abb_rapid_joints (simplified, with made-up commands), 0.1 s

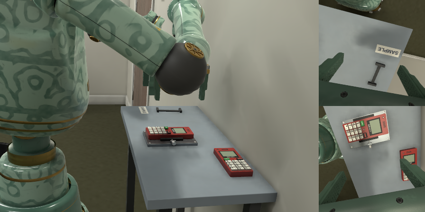R joints 62 22 -67 113 116 -139 42, 388 -66 939, 0 0 -100, 100 1 0, 110. L joints 36 48 -48 126 101 -128 -74, 353 225 881, 0 -1 -100, -2 100 -1, 110. Torso joints 347. Base. Camera 160 -924 1196, 19 93 -31, 98 -18 6
T_ROB_R: MoveAbsJ [62.1,22.4,-67.1,113.5,116.0,-139.0,42.5], v10, fine, tool0;
T_ROB_R: g_MoveTo 109.7;
T_ROB_L: MoveAbsJ [36.0,48.4,-48.0,126.5,101.0,-127.6,-73.7], v10, fine, tool0;
T_ROB_L: g_MoveTo 109.6;
Set_torso [347.4];
Set_base [0.0,0.0,0.0];

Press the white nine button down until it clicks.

Stop;
